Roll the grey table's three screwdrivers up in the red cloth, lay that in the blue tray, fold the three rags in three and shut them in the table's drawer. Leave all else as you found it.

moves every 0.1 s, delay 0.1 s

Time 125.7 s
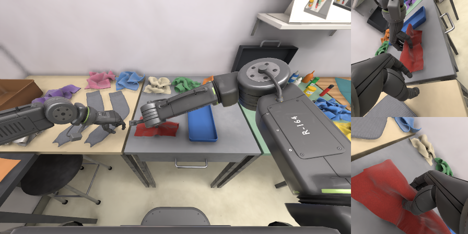C549 R477615338500600500495500600012t514532602i518555605m504558604r490556603l476557592e549542311 L439606325501600509413505452014t512479604i513442605m505463563r492466555l482467550e373548254 E500549

R502480499500498500500t500509497i500494498r500496499l501498500
R501480500500498500500t500506498i500495499m500496500r500496499l500497500
R501480500500498500500m500496500
R501481500
R502481499500498500500t500506498i500495499m500496499r500497500l500498500
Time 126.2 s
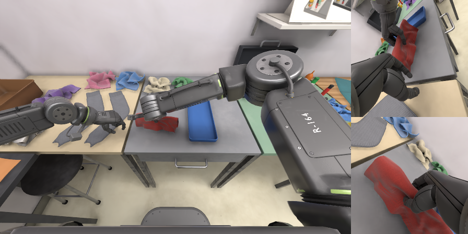C549 R478607339500600500493500600003t514537601i517551604m504554604r490553602l477553592e551538310 L439606325501600509413505452014t512479604i513442605m505463563r492466555l482467550e373548254 E500549

R502483499r500497500
R501486499t500507498i500495499r500496500l500498500
R501490500i500494498m500496499e500492498
Rt500508497
Ri500494498r500497499l500499500
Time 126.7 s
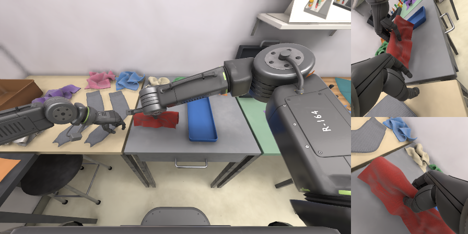C549 R478602339500600500491500600002t514537602i517550604m503552604r489551603l477551592e552534310 L439606325501600509413505452014t512479604i513442605m505463563r492466555l482467550e372548254 E500549

hold
hold
Rl500499500
Ri500494498
Rm500496499
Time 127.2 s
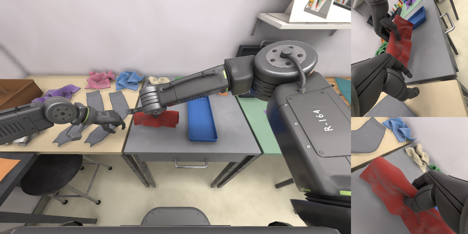C549 R478601339500600499491501600001t515537602i517550604m503552605r489550603l477550592e552533309 L439606325501600509413505452014t512479604i513442605m505463563r492466555l482467550e373548254 E500549

hold
Rt500509497
Ri500494498r500497500
Ri500493498l500499500
Rt500509496m501496498
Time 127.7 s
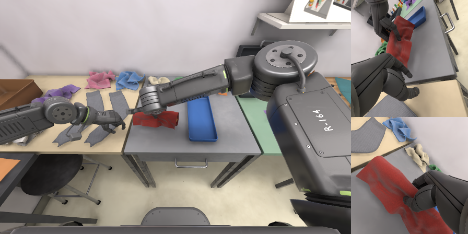C549 R478601339500600499491501600000t515538602i518550604m503551605r489549603l477549592e552533309 L439606325501600509413505452014t512479604i513442605m505463563r492466555l482467550e373548254 E500549

hold
Rt500509496i499492498
Rt500507497i499493498m500498500l500499500
hold
Rt499502499i500496499m500499500r500498499
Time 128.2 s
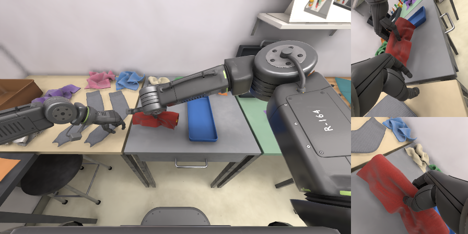C549 R478601339500600499491501600000t514538602i518549605m504549604r489547603l476548592e552533309 L439606325501600509413505452014t512479604i513442605m505463563r492466555l482467550e373548254 E500549

Rt499500500i500497499
hold
Rt499502499
Rt499504499i499497499
Rt500505498i499496499
